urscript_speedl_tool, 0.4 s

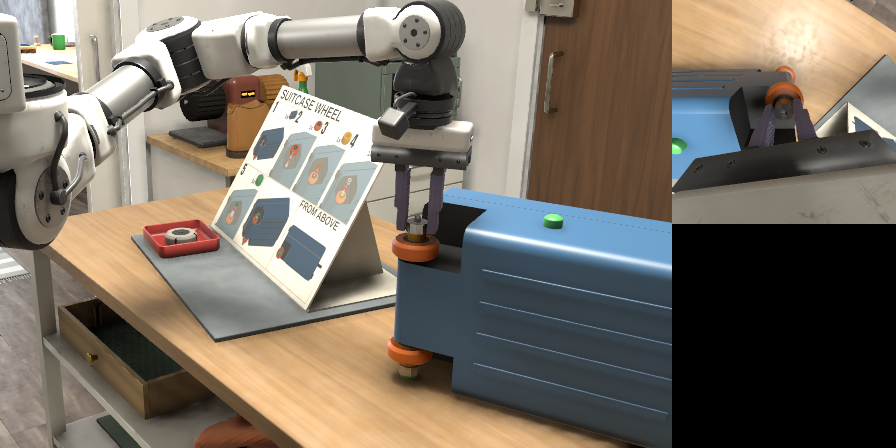R 105 307 923, 0 100 0, -96 0 27, 26. Camera 519, 1 32 95, 100 -2 0

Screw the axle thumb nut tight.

speedl(in_tool([0.000, 0.000, 0.000, 0.01, 0.01, 0.75]), a=5)
rq_move(255)
